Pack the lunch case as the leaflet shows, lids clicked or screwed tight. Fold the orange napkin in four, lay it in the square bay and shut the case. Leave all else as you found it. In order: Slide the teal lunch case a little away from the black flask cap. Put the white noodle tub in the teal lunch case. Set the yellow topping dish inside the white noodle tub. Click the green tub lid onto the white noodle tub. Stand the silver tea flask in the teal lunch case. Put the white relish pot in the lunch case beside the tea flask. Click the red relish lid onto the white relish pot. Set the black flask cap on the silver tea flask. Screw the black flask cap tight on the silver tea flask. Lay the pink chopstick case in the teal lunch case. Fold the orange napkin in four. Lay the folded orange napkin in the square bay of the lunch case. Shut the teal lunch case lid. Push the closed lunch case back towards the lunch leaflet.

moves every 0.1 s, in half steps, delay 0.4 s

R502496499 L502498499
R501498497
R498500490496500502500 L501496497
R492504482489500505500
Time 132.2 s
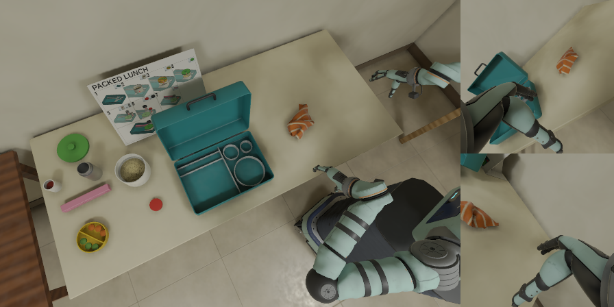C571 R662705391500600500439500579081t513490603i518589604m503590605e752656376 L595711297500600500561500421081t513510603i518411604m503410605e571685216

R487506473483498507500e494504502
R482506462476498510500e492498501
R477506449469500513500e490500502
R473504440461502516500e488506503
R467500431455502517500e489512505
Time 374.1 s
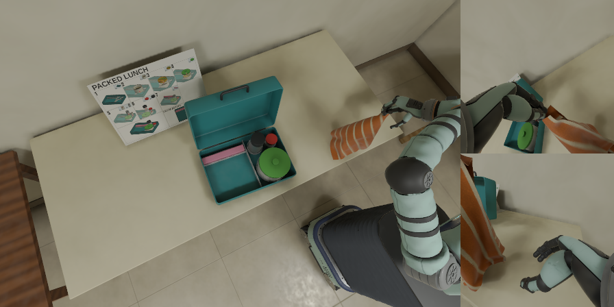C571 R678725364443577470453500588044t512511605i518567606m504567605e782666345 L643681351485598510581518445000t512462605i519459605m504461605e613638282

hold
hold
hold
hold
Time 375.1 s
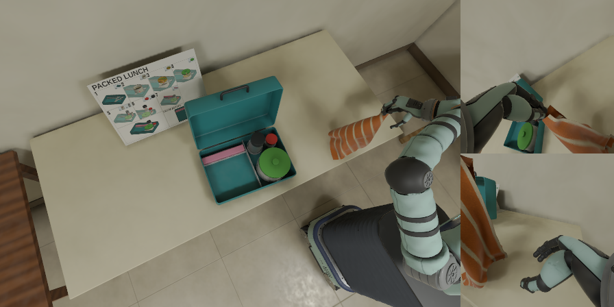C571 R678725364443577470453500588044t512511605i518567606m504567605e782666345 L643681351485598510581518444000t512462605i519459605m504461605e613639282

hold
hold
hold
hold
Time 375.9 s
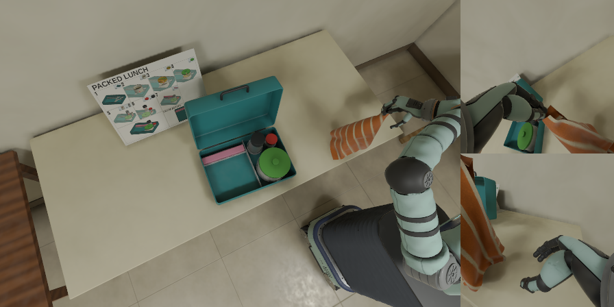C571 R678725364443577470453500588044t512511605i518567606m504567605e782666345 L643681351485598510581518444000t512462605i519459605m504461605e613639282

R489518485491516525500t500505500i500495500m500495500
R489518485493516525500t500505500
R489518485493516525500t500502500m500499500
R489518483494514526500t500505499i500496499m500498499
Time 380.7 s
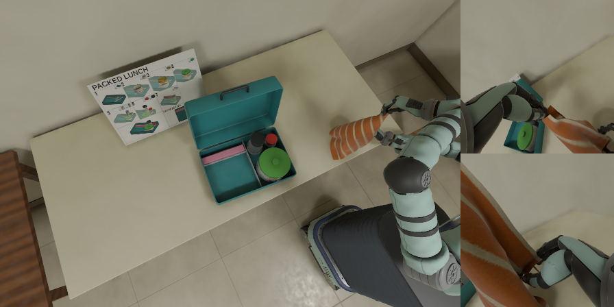C571 R648740357405528486486500599028t512519605i518559606m504559606e766736332 L643681351485598510581518444000t512462605i519459605m504461605e613639282

Rt500505500i500494500m500494500
Rt500506500i500494500m500494500
Rt500506500i500493500m500494500
Rt500506499i500493499m500494499
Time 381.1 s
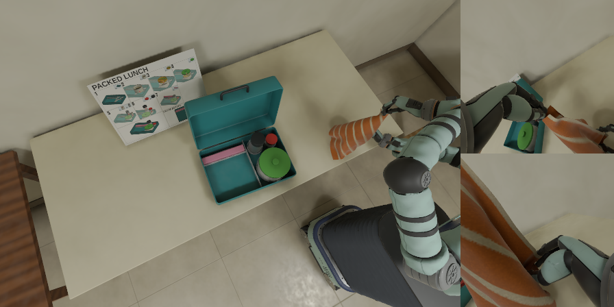C571 R647740357404527496495500600013t513526605i518552606m504552606e762741328 L643681351485598510581518444000t512462605i519459605m504461605e613639282

Rt500506499i500493498m500494499
Rt500507499i500493498m500494499
Rt500503499i500497499m500497499
Rt501509497i499494498m500497498
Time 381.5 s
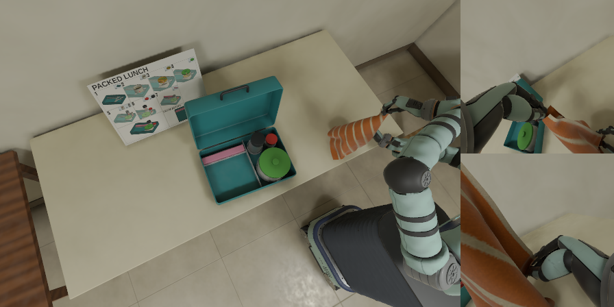C571 R647740357404527496496500600002t513532605i518546606m504546606e762741328 L643681351485598510581518444000t512462605i519459605m504461605e613639282

Rt501515495i498490496m501494497
Rt502518494i499490496
Rt502518494i499490496
hold
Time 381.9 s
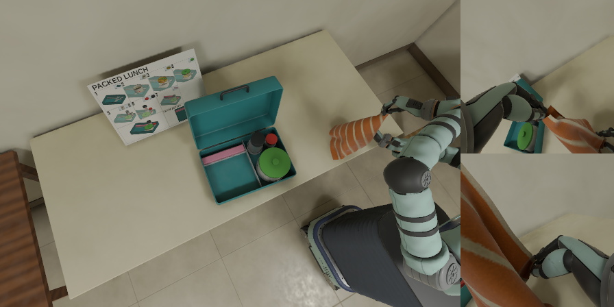C571 R647740357404527496496500600000t513532606i518543606m503543606e762741328 L643681351485598510581518444000t512462605i519459605m504461605e613639282

Rm500493497
hold
hold
hold
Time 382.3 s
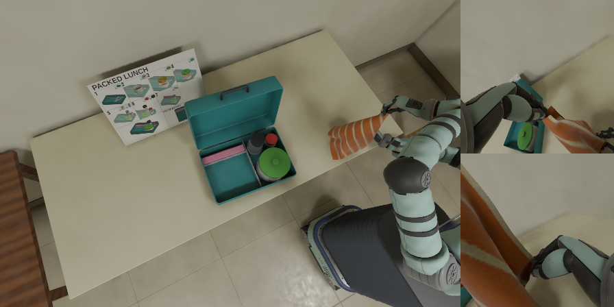C571 R647740357404527496496500600000t512533606i519541605m504542606e762741328 L643681351485598510581518444000t512462605i519459605m504461605e613639282

hold
hold
hold
hold
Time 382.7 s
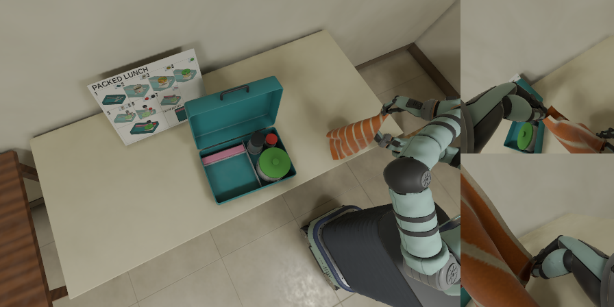C571 R647740357404527496496500600000t512533606i518541605m504542606e762741328 L643681351485598510581518444000t512462605i519459605m504461605e613639282

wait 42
R507486501505494491500 L498494494497506499500
R512472504509488485500 L492492492497514499500
R514466503512484482500 L490490491497518499500
R518466501513484479500 L488488488497520499500
R519464503513484479500 L488488486497522499500
R519462503513482479500 L488488488497522499500
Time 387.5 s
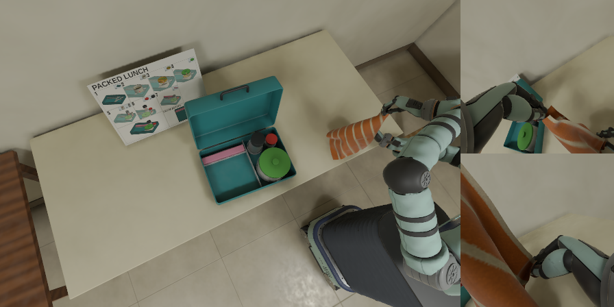C571 R647739358405530495494498600000t512533606i518541605m504541606e763739330 L642681350486599510580517443000t512462605i519459605m504461605e612639282

R520462500513482479500 L488490488497520499500
R522462500513484479500 L488490486497520499500
R522462500513484479500 L489490483497520497500
R522460500513482479500 L488492481495522498500
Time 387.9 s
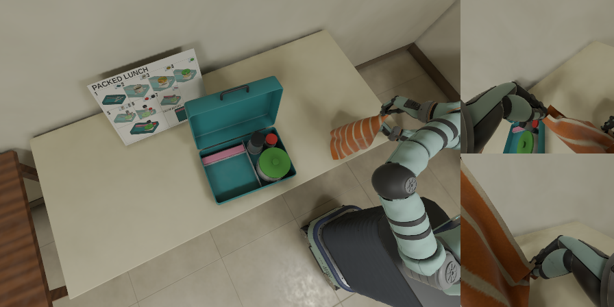C571 R651732358411544487482491598000t512533605i518541605m504541606e768725340 L640679348488599510570515431000t512462605i519459605m504461605e605642279

R523458499511482480500 L488494481497522499500
R524458496511484480500e515414511 L488494481497520499500
R526458494513484479500e514416507 L490494480497520499500e475526487
R526458494513484479500e512422502 L491496478497520499500
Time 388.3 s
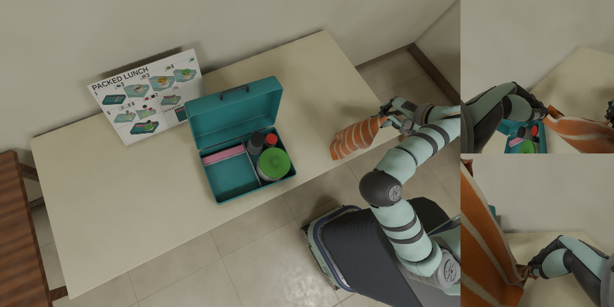C571 R656725359421559482467485593000t512533605i518541605m504541606e772708347 L637678346491599509558513420000t512462605i519459605m504462605e598646275

R525456492513482479500 L493498477496520500500
R524454490513482479500 L493496477495520498500
R525456487513484479500 L494500476497522497500
R522454486513484479500 L496500476497522499500
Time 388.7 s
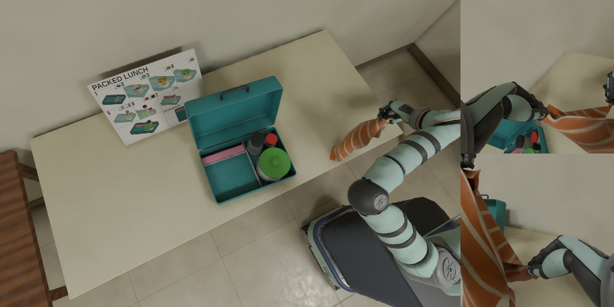C571 R662717358434572480453482587000t512533605i518541605m504541606e776689350 L635677342493599508544511411000t512462605i519459605m504462605e591650271

R522452484512484478500 L498500475497520499500
R523452482512484478500 L498502475497520497500
R524452479513482479500 L500502474495520498500
R521454478511482480500 L504500472496522500500
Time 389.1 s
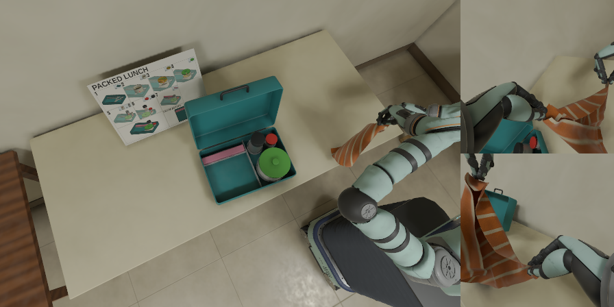C571 R668708357449583480440482578000t511533605i518541605m504541606e779674348 L633677337495600507529508405000t512461605i520459605m504462605e586654266

R520454476511484480500 L506500472497522499500
R520454474513484479500 L506500472497520499500
R520454474513484479500 L507500471496520500500
R519456473513484479500 L510498472495520498500
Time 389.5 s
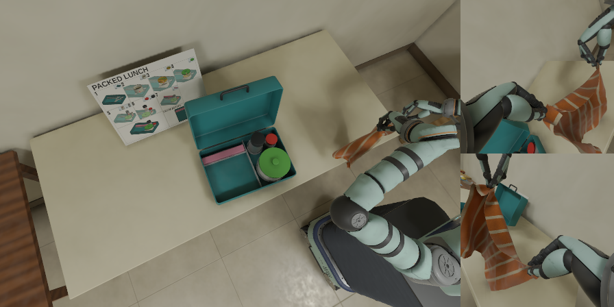C571 R674698353465592484428485568000t511533605i518541605m504541606e781664346 L633678332497600505514505401000t512461605i520459605m504462605e582657262

R519458473513484479500 L510498472497520497500
R519460473511484480500 L511498474497520499500
R516466476510488483500 L510498476497516499500
R511476480508490488500 L507496480497512499500
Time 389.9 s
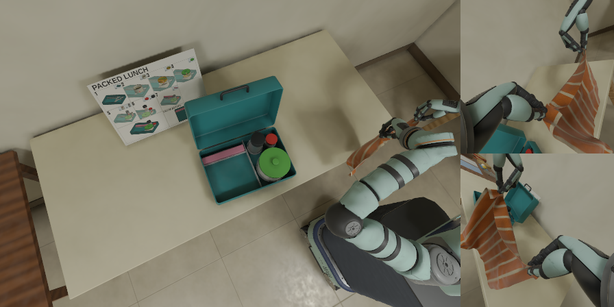C571 R679688348484598491417491556000t511533605i518541605m504541606e780655343 L635679325498600502495502400000t512461604i520459605m504462605e579660257

R505486487503494492500 L505496487497508499500
R504492494 Le500508506
R503494497 L503498497
R503496497502500499500
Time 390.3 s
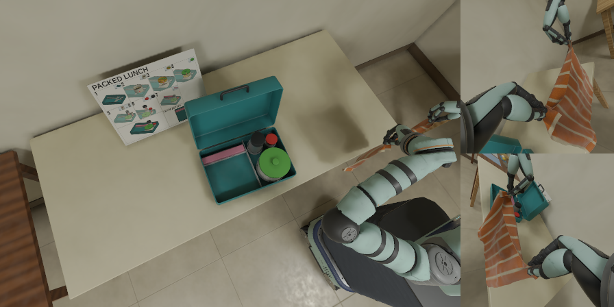C571 R683681343497600498412498547000t511533605i518541605m504541606e778650342 L637679321499600501483501401000t512461604i520458605m504462604e578661254

hold
R501496497
hold
L501498497
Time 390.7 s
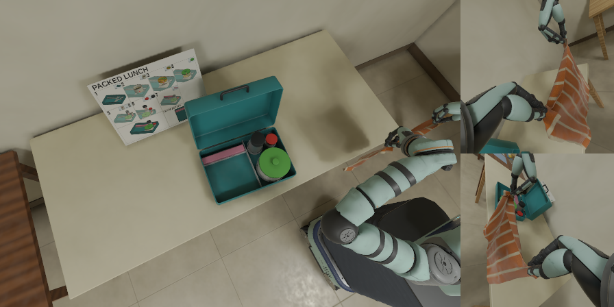C571 R684679342500600499410500545000t511533605i518541605m504541606e778649341 L637679319500600500479500402000t512461604i520458605m504462604e577662254

hold
hold
hold
hold
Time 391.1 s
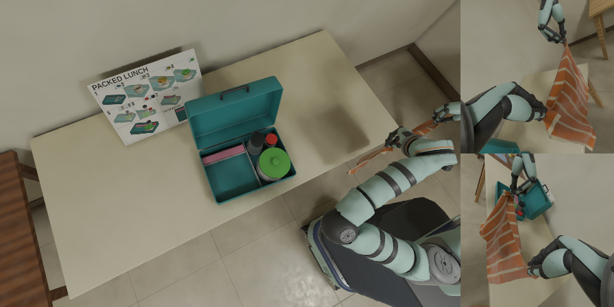C571 R684679342500600500410500545000t511533605i518541605m504541606e778649341 L637679319500600500479500402000t512461604i520458605m504462604e577662254

hold
hold
L502498499
hold
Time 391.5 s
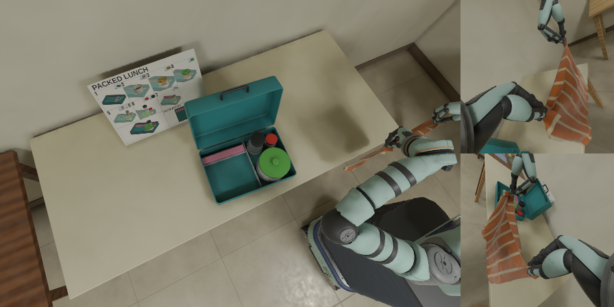C571 R684679342500600500410500545000t511533605i518541605m504541606e778649341 L637679319500600500479500402000t512461604i520458605m504462604e577662254

hold
hold
hold
hold
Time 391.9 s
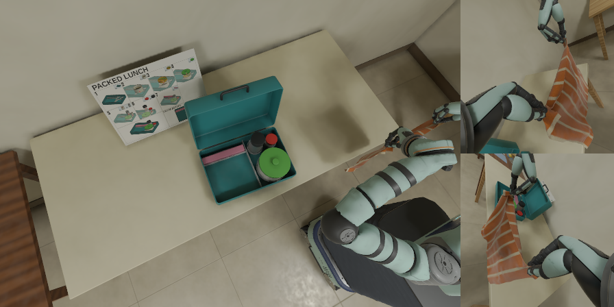C571 R684679342500600500410500545000t511533605i518541605m504541606e778649341 L637679319500600500479500402000t512461604i520458605m504462604e577662254

hold
hold
hold
hold
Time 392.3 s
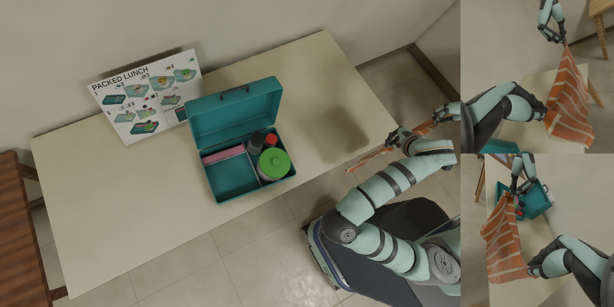C571 R684679342500600500410500545000t511533605i518541605m504541606e778649341 L637679319500600500479500402000t512461604i520458605m504462604e577662254

hold
hold
hold
hold
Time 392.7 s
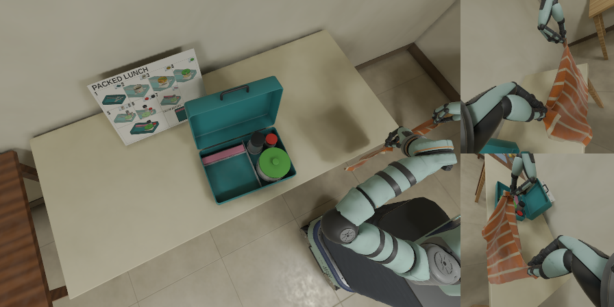C571 R684679342500600500410500545000t511533605i518541605m504541606e778649341 L637679319500600500479500402000t512461604i520458605m504462604e577662254

hold
hold
hold
hold
hold
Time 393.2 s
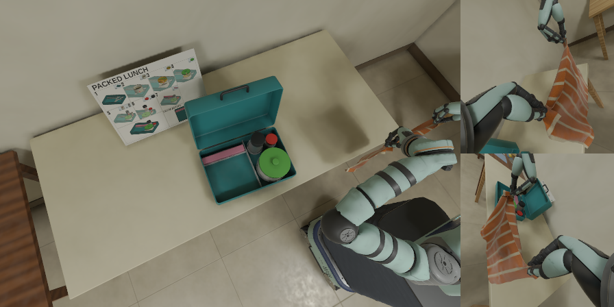C571 R684679342500600500410500545000t512533605i518541605m504541606e778649341 L637679319500600500479500402000t512461604i520458605m504462604e577662254

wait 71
R502530499499496498500 L501530497498504501500
R502566499498494496500 L501564497496506502500
R502584499497492497500 L498582501496508502500
R503590501498492494500 L498590501496510502500
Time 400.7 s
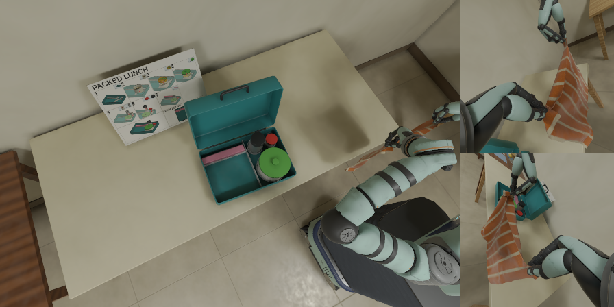C571 R684679342500600500410500545000t512533605i518541605m504541606e778649341 L637679319500600500479500402000t512461604i520458605m504462604e577662254

R502594499498492494500 L499594498494508502500
R500594500498492496500 L497594499494508500500e494572500
R499592507498492496500 L494592507496508500500
R492586518e487546516 L489586520498504501500
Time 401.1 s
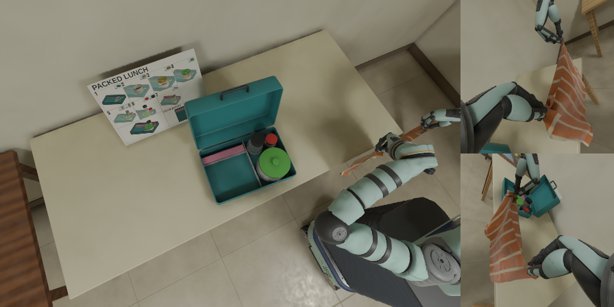C571 R685694342503600499408503540000t512533605i518541605m504541606e778654343 L637694319499600497474497403000t512461604i520458605m504462604e576669254

R480568545501502502500e478540516 L479568543503498501500
R468548568502508506500 L467548566506492500500
R463536578503512507500 L461536577508488499500
R462528581506512508500 L460528582508488499500
